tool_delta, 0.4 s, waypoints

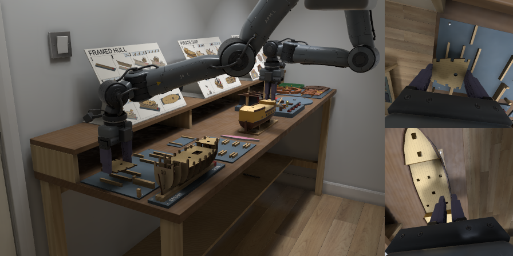R 340 334 1614, 0 100 -1, 86 0 -51, 16. L -220 407 1019, -1 100 0, 51 0 86, 75. Base. Camera 1277, 0 28 96, 100 1 0

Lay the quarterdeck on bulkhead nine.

R500501500 L388511426500499500490 B500500500
